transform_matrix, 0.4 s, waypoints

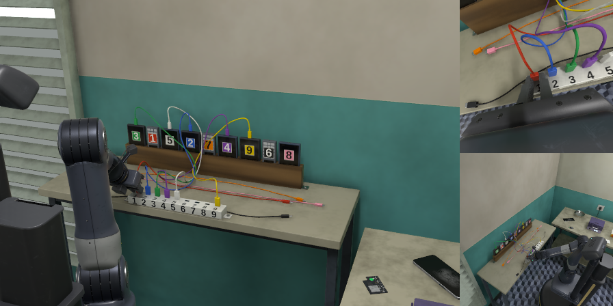R 458 123 895, 71 -2 -71, -3 -100 0, 15. Base. Camera -868 -686 1639, 87 32 -38, 34 -94 -2
matrix: 0.705 -0.026 0.709 0.458 -0.019 -1.000 -0.017 0.123 0.709 -0.001 -0.705 0.895; gripper: 0.015
base: 0.000 0.000 0.000

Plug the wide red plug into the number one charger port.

matrix: 0.699 -0.028 0.714 0.457 -0.021 -1.000 -0.019 0.123 0.715 -0.001 -0.700 0.896; gripper: 0.000
base: 0.000 0.000 -0.001
